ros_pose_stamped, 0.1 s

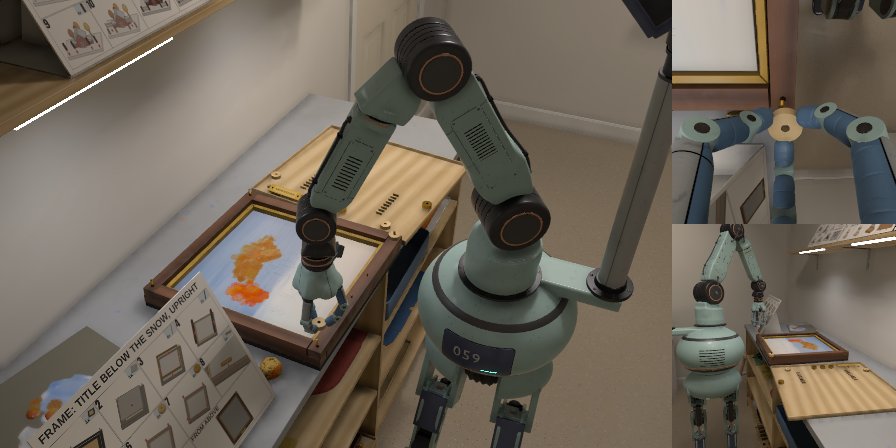R 193 -300 121, -1 1 -100, 52 85 0, 23, tips 0 -19 146, 18 10 146, -17 10 146. Base. Camera 1134 147 1110, -74 -33 -59, -41 91 1
pose: {position: {x: 0.1931, y: -0.2999, z: 0.1211}, orientation: {x: -0.273, y: -0.962, z: -0.002, w: 0.006}}
gripper: {position: 0.0228}
thumb: {thumb_x: 0.0000, thumb_y: -0.0185, thumb_z: 0.1458}
index: {index_x: 0.0178, index_y: 0.0097, index_z: 0.1459}
middle: {middle_x: -0.0167, middle_y: 0.0098, middle_z: 0.1455}
base: {forward: 0.0000, left: 0.0000, turn_left: 0.000}

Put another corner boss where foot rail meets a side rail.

pose: {position: {x: 0.1969, y: -0.2998, z: 0.1167}, orientation: {x: -0.262, y: -0.965, z: -0.002, w: 0.003}}
gripper: {position: 0.0080}
thumb: {thumb_x: 0.0000, thumb_y: -0.0115, thumb_z: 0.1427}
index: {index_x: 0.0077, index_y: 0.0049, index_z: 0.1417}
middle: {middle_x: -0.0079, middle_y: 0.0055, middle_z: 0.1415}
base: {forward: 0.0000, left: 0.0001, turn_left: 0.000}
